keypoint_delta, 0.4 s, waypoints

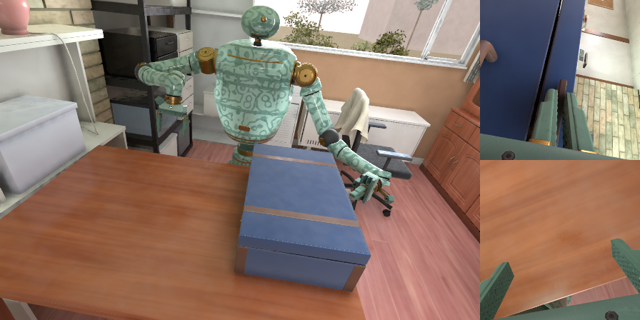R -258 495 1007, -7 97 -25, -96 0 27, 108. L 463 557 715, -78 1 -62, -1 -100 0, 8. Base. Camera 709, 5 52 85, 100 -9 0

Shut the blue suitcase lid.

R500500500 L502504500501504498500495498 B500500500
